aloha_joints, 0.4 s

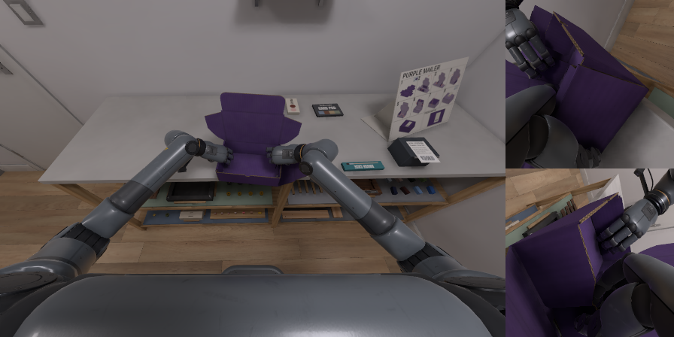R joints 11 39 -31 116 48 -50 -60, 559 -106 852, 60 1 -80, 2 100 3, 0, tips 20 40 123, 24 56 120, 6 54 116, -15 75 121. L joints 20 40 -30 104 67 -59 -72, 573 132 822, 45 -4 -89, 10 99 0, 5, tips 16 -41 122, 25 -63 124, 6 -64 124, -14 -64 121. Torso joints 662. Base. Head 0 55. Camera 121 0 1406, 57 0 -82, 0 -100 0
[0.342, 0.700, -0.517, 1.811, 1.167, -1.030, -1.258, 0.05, 0.016, -0.041, 0.122, 0.025, -0.063, 0.124, 0.006, -0.064, 0.124, -0.014, -0.064, 0.121, 0.194, 0.672, -0.534, 2.019, 0.834, -0.874, -1.046, 0.00, 0.020, 0.040, 0.123, 0.024, 0.056, 0.120, 0.006, 0.054, 0.116, -0.015, 0.075, 0.121, 0.662, 0.000, 0.000, 0.000, -0.002, 0.959]

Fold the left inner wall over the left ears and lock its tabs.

[0.213, 0.704, -0.510, 1.889, 1.063, -0.832, -1.371, 0.00, 0.017, -0.050, 0.119, 0.025, -0.058, 0.123, 0.006, -0.061, 0.123, -0.014, -0.063, 0.120, 0.200, 0.669, -0.538, 2.002, 0.843, -0.872, -1.053, 0.00, 0.024, 0.058, 0.116, 0.023, 0.046, 0.116, 0.006, 0.049, 0.114, -0.015, 0.075, 0.121, 0.662, 0.000, 0.000, 0.000, -0.001, 0.959]
